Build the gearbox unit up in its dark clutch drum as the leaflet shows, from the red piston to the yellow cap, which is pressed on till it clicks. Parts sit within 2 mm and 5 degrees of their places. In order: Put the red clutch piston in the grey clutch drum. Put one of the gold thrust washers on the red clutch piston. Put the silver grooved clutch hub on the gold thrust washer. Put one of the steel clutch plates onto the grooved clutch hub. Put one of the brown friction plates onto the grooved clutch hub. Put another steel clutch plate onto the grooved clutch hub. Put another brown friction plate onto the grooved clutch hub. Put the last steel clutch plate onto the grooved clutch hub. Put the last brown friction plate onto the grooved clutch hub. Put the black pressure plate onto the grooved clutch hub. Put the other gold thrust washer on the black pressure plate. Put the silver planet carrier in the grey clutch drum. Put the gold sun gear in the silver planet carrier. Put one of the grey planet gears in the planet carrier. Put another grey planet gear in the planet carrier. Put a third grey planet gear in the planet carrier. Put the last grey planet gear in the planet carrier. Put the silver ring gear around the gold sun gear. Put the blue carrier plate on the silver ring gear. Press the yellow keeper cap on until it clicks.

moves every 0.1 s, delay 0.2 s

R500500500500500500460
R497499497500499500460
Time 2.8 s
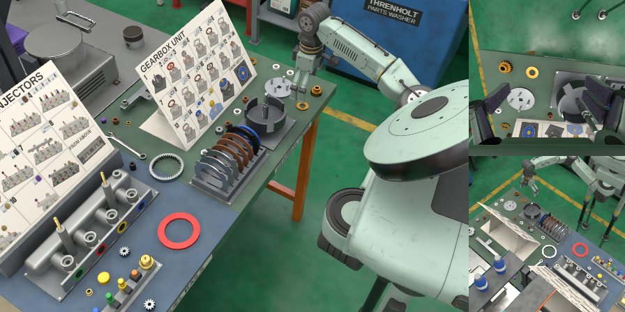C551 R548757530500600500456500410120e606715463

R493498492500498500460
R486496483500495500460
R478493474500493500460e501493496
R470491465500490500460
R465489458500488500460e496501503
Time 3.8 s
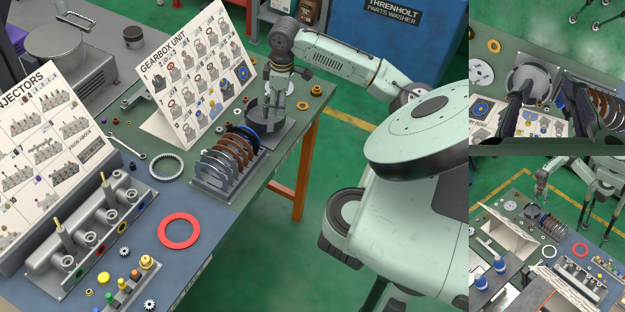C551 R522749499500600501485501401043e601712464

R460492453499487501500e474498511
R461494454499487501500e470501513
R461496454499487500500e466499512
R461498454499487500500e464494509
R461499454500487500500e462492506
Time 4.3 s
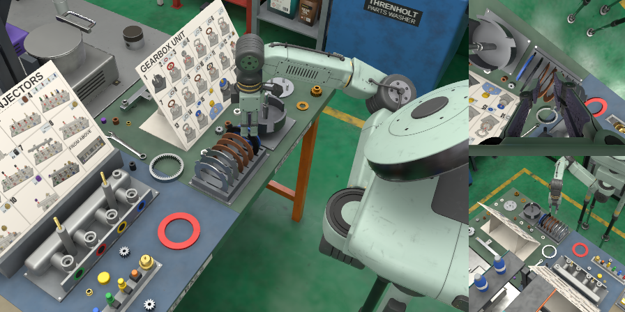C551 R502745476500600500507500400026e590711469

R461501453500487501500e459492504
R461504454499487501500e457494502
R462504455499488500500e455494500
R461504454499488500500e448503502
R461505454499487501500e442510501
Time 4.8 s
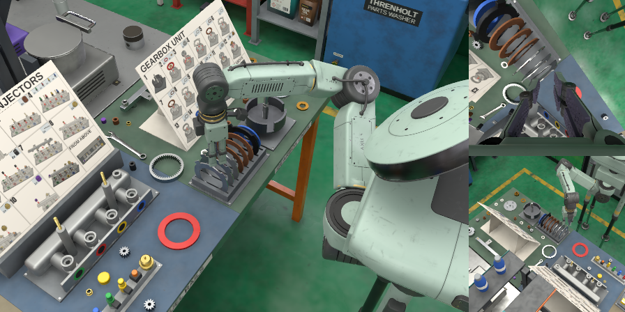C551 R480746451501600501532500405026e568706472

R461506454500487501500
R466507459500489501500
R472510467500491501500
R481520479499494501500e478506496
R490534489e490511502
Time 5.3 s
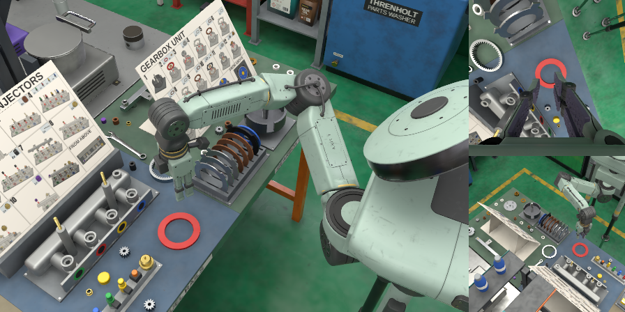C551 R460749428501600501552500415026e539708471

R497542497500499501500e497517507
R500545500e499520508
R500536501e500516506
R500523501e500511504
R501512500e501506503
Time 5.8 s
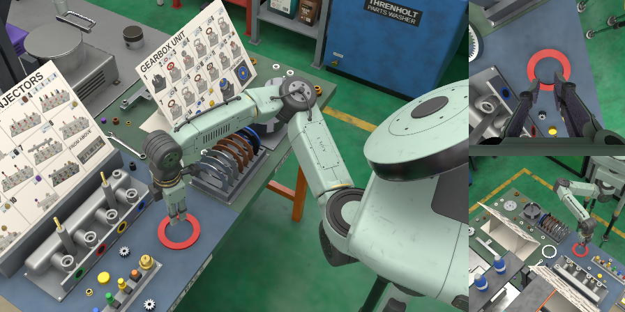C551 R456770423500600500556500417026e531717472

R500505500
R500501500
hold
hold
hold
hold
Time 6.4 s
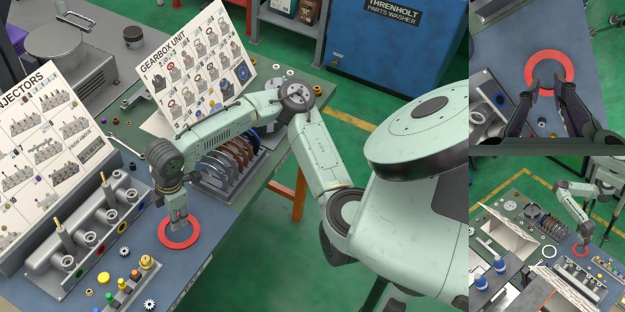C551 R456774423500600500556500417026e532718473

R500504500
R500509500
R501515500
R501519500
R500518501
R500514500499500500500e500504501
R500509500
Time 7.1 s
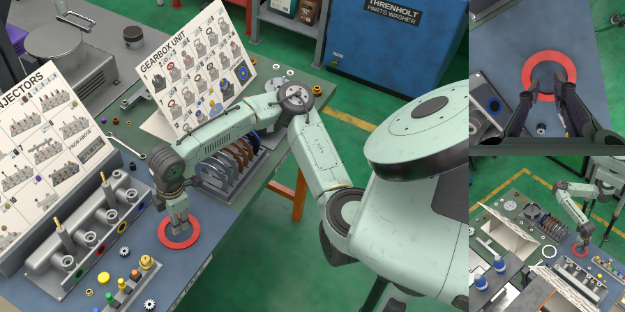C551 R456781423500600500556500417026e531722474

R500506500500500500525
R500504500
hold
hold
hold
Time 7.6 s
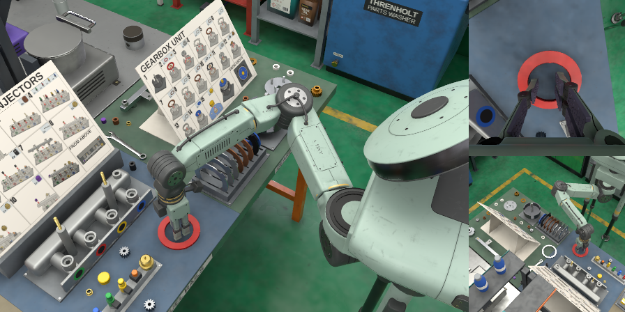C551 R456785423500600500556500417037e531723474

hold
hold
hold
R500493500
R500484500
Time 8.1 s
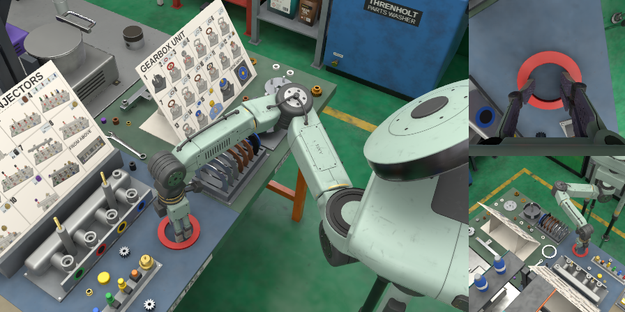C551 R456785423500600500556500417049e531723474

R500471500
R500460500e502481494
R500450499e501476491
R499445497e500475490
R496452489500499500500e492478487
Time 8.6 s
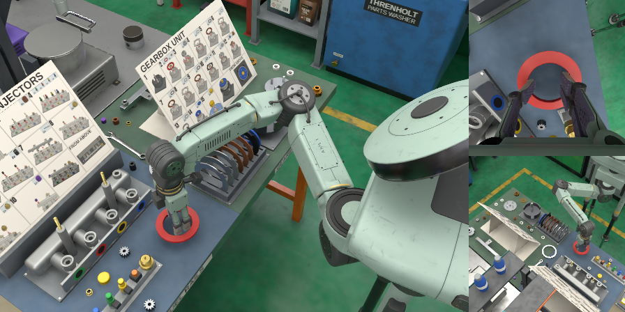C551 R456770423500600500556500417049e532715472

R493463478500498499500e484481484
R488476464500497499500e471490482
R483484453500496500500e458501479
R482488446500496500500
R482489445500496500500
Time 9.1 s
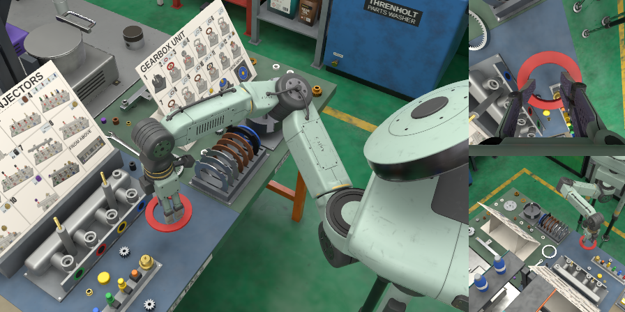C551 R453750414500600499558499419049e525708465

R484489450500496501500e467489467
R486491458500497501500e475490470
R490493471
R494496483500499500500
R497498492
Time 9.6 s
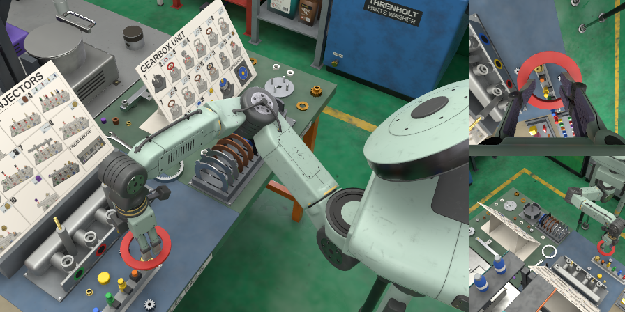C551 R443744384501600500564500423049e503704447

hold
hold
hold
hold
B500499500
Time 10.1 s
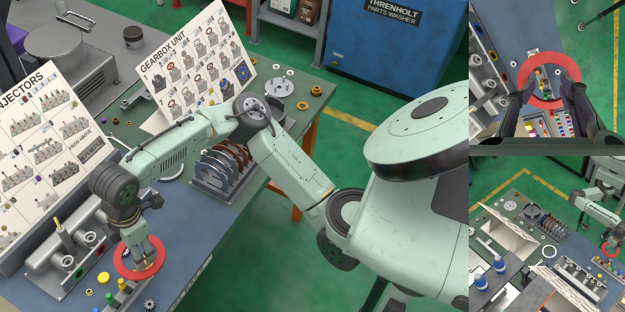C551 R442743381501600500564500423049e501704445

B500497500
B500495499
B500494499
B500493499
B499492499
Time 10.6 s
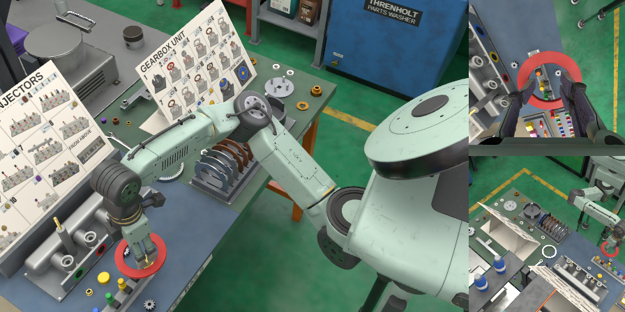C551 R442743383501600500564500423049e502704447

B499492499
B500491499
B500490499
B500490499
B499490499
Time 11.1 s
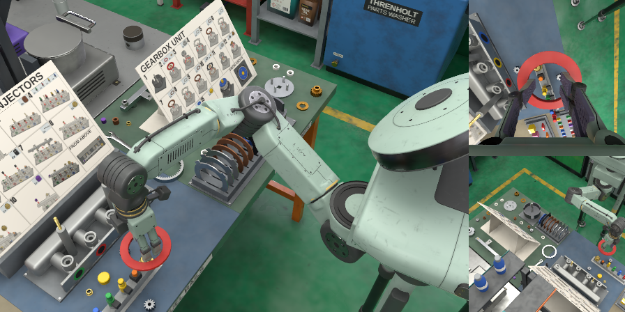C551 R445743388501600500564500423049e505704452

B499490499
B500490499
B500491499
B500492499
B500493499
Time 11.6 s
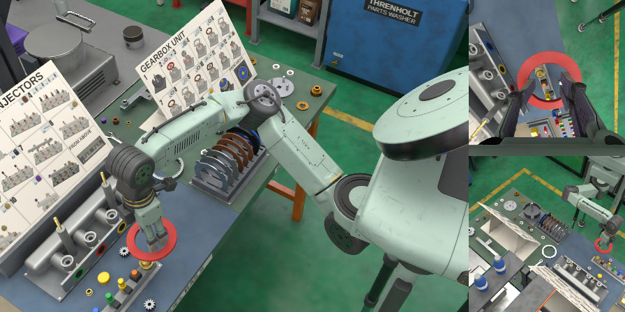C551 R448743394501600500564500423049e508704457

B500494499
B499495500
B500496500
hold
B500499500
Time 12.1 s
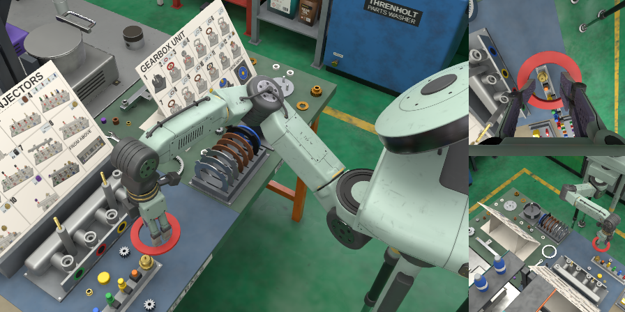C551 R449743397501600500563500423049e509704460

B499498500
B499494499
B500490499
B500487498
B500484498
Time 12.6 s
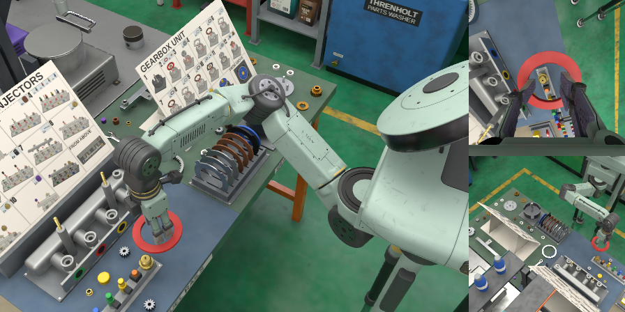C551 R450743398501600500563500423049e510704461

B499481498
B499477498
B499474497
B499472497
B499469496
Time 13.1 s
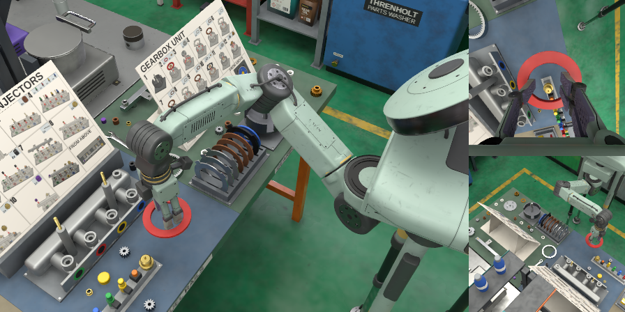C551 R456743411501600500563500422049e517704473

B498466496
B498463496
B499463496
B499461496
B498459496
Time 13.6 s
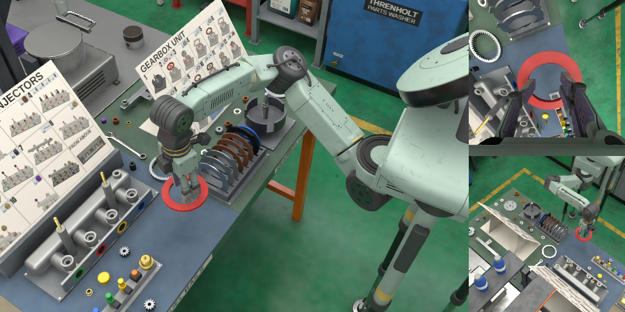C551 R466743430500600500561500421049e528704491

B498458495
B498457495
B498457495
B498456495
B498455495
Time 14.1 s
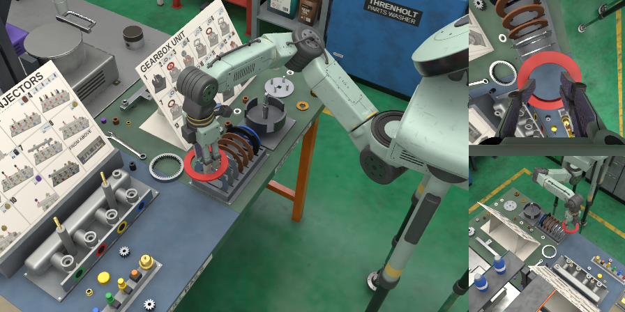C551 R478743452501600500560500420049e541704513

B498455495
B498456495
B498457495
B499458495
B499460496
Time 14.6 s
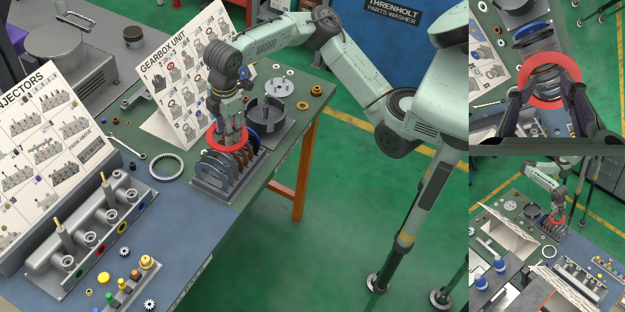C551 R492743476501600500558500419049e556704536

B498461496
B498463496
B499465496
B499468496
B499470496
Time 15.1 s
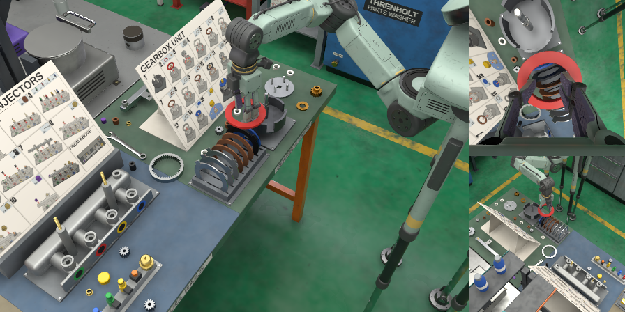C551 R504743497500600500557500418049e569704555

B499472497
B499476498
B499479498
B499482498
B499486498
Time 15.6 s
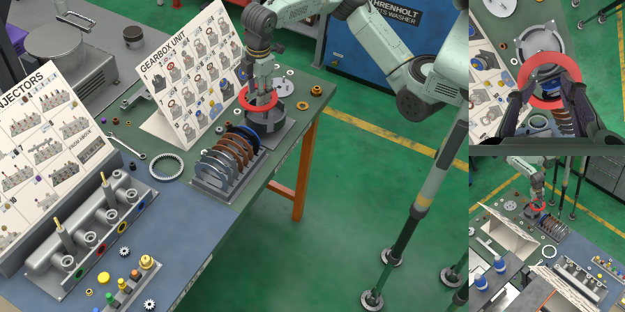C551 R512743511501600500556500417049e578704568

B499489499
B500492499
B500496499
hold
hold
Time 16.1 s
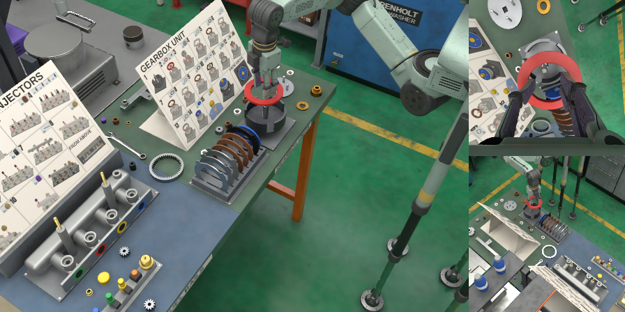C551 R515743516500600500556500417049e581704573

hold
hold
R503503505
R506506508
R507508510500501500500
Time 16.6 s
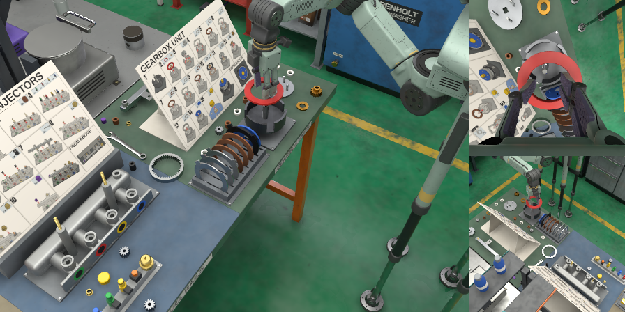C551 R515743516501600500556500417049e581704573

R506507509
R504504506
hold
hold
hold
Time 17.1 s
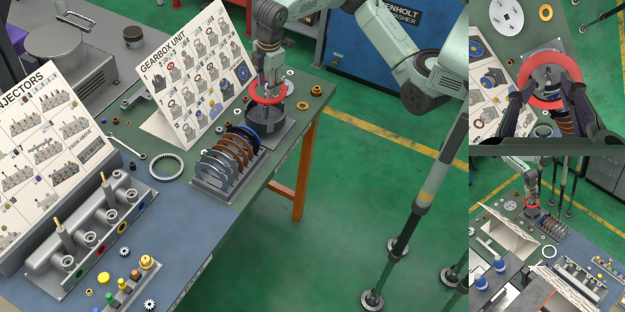C551 R518747520500600500555500417049e585706577

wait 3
R498502499
R496506498
R497514498499500500500
R499522499e500508505
R500529500e501509506
R500529500
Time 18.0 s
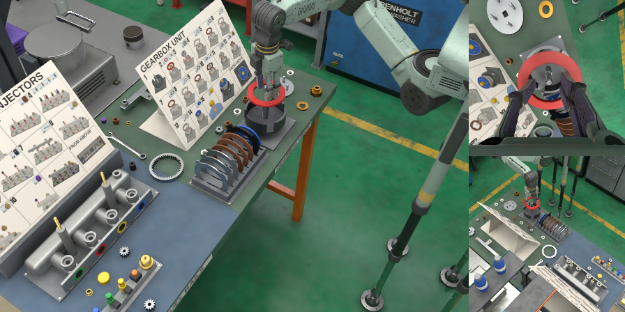C551 R517751519501600499555499417049e584709578

R500522500
R501514500
R500505500
hold
R500500500
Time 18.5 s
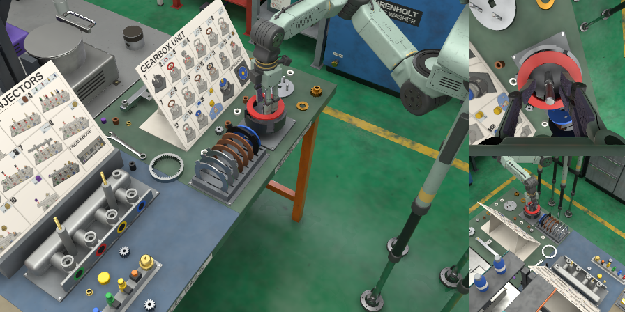C551 R517763519501600499555499417049e583713580

hold
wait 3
R501503501
R501506502500500501500
R501510501
R500512500
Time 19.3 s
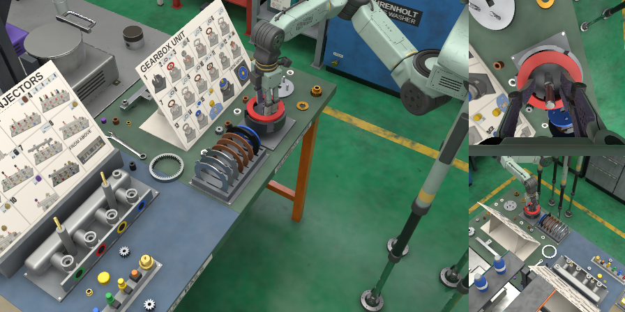C551 R517764520500600499555499417049e583714581

R500513500
R500513500
R500510500e500500500
R500507499500500500497e500499500
R501506499
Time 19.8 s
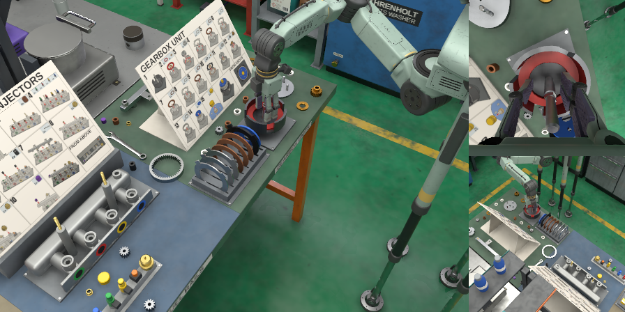C551 R517771520500600499555500417051e583717582

R501506500
hold
hold
hold
R501506499
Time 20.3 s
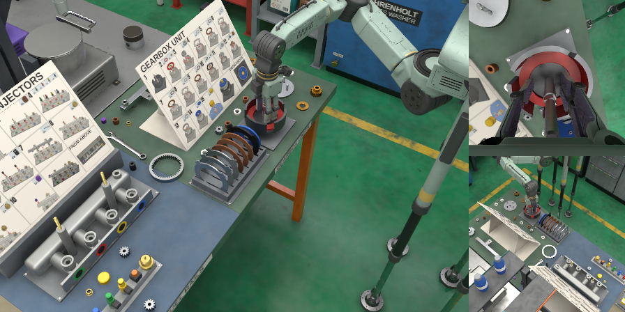C551 R517772520498600500555501417048e583717582

hold
hold
R500504499
R500502499
R500500499
R500498499
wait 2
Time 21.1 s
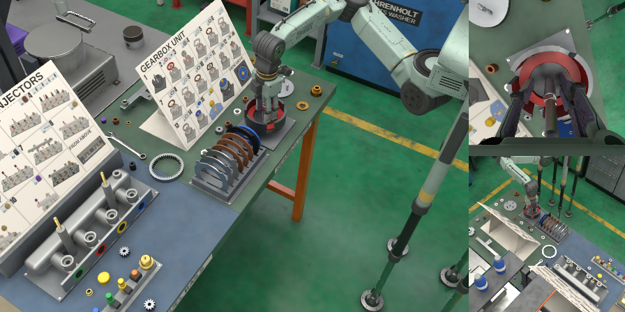C551 R517772520499600500555500417048e583717582

hold
R500500500500500500494
hold
hold
hold
hold
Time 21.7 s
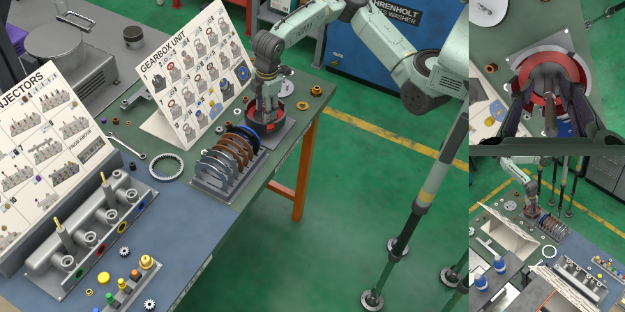C551 R517771520500600499555500417042e583717582

hold
R500494500
R500486500
R500473500
R500461500e503481492
R500452500e503477489
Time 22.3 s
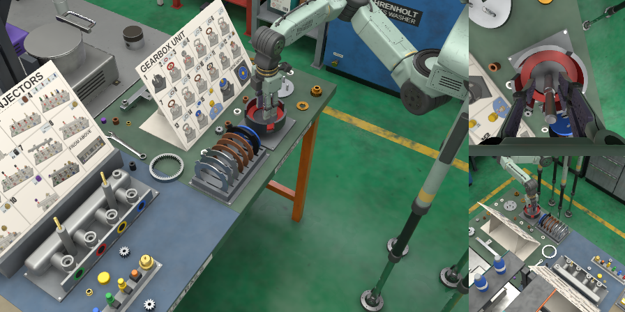C551 R517767520500600499555500417042e583716582

R500452501500500500512e503479490
R501462508
R502478516500499500500
R502497528
R503511538500499500500e519510519
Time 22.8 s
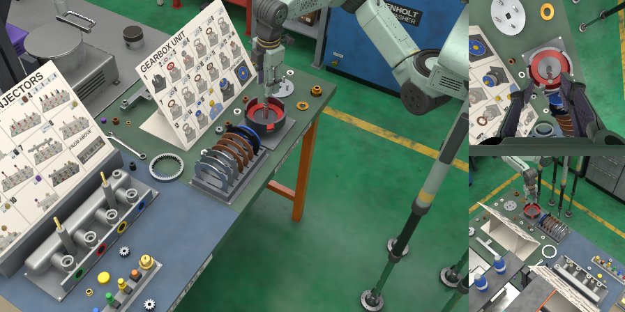C551 R518744523499600499556500417054e587706578

R504521548500498501500e524516524
R505524552500497501500e526520525
R505525553499497501500e527521524
R505525554499498501500e526521521
R505526555500498501500e525522519
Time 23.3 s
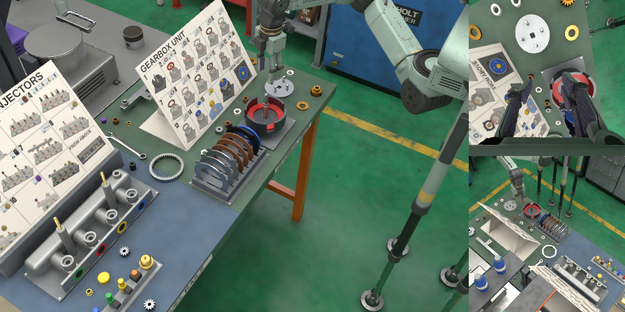C551 R520752546498600498559500419054e596713588

R505526555500498501500e523521516
R503525553500497501500e519518512
R499523553500497501500e515517509
R491521553500498501500e503516505
R482518551500498501500e492514501
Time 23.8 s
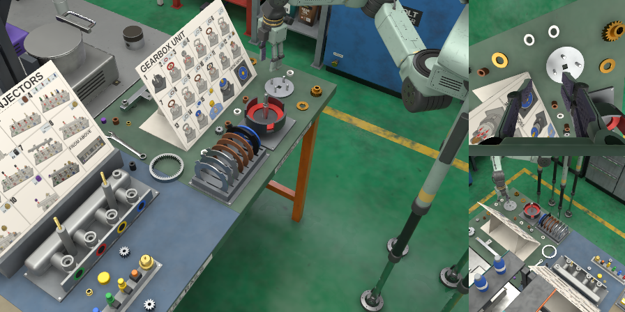C551 R523766576496600497563500422054e610724598

R474513542500497501500e481509496
R470507532500498501500e474504492
R476502519501499501500
R484499511
R492499504
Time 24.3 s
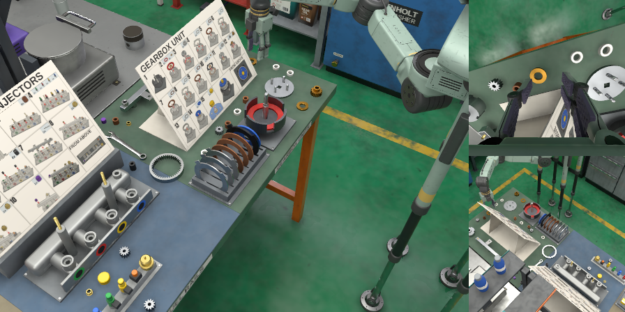C551 R511774599496600495566499425054e602731597

hold
hold
hold
hold
R499506500
